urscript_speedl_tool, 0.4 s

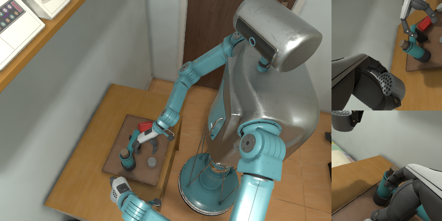R -97 943 412, -5 93 -38, -100 -7 -5, 60, tips 15 9 124, 21 84 125, 4 84 125. L -180 849 202, -31 95 -4, 47 12 -87, 49, tips 14 -15 124, 21 -78 125, 4 -79 125. Base. Camera 1107, 0 82 57, 100 0 0

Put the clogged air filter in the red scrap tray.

speedl(in_tool([0.051, 0.162, -0.110, -0.03, -0.02, 0.13]), a=5) # right
rq_move(94) # right
set_thumb([0.000, 0.000, 0.000]) # right
set_index([0.000, 0.000, 0.000]) # right
set_middle([0.002, 0.002, 0.000]) # right
speedl(in_tool([0.000, 0.000, 0.000, 0.00, 0.00, 0.00]), a=5) # left
rq_move(165) # left
set_thumb([0.000, 0.000, 0.000]) # left
set_index([0.000, 0.000, 0.000]) # left
set_middle([0.000, 0.000, 0.000]) # left
set_base([0.000, 0.000, 0.000])
